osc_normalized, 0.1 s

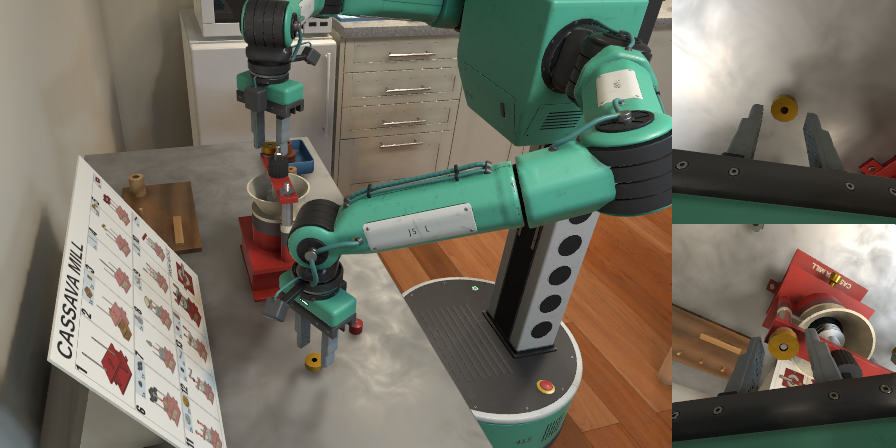R 633 135 225, 1 -1 -100, -63 77 -1, 42. L 621 454 41, -1 -1 -100, 51 -86 0, 42. Camera 772 1031 655, -24 -80 -55, -97 26 5

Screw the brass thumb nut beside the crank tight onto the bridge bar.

[0.000, 0.003, 0.000, 0.000, 0.000, 0.000, 0.97, 0.000, 0.000, 0.000, 0.000, 0.000, 0.000, 0.24]
